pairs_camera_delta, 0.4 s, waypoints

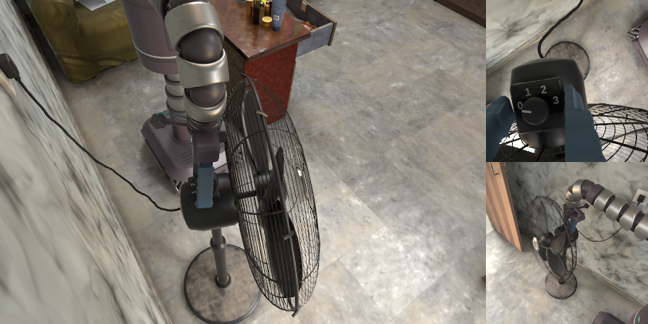R -105 29 788, -14 60 79, -17 -80 58, 77. Camera 1540, 1 -58 -81

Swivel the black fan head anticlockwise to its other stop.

position x=+1 y=+3 z=-1 rotation rx=-0.2 ry=+0.1 rz=+0.1 grip=-17
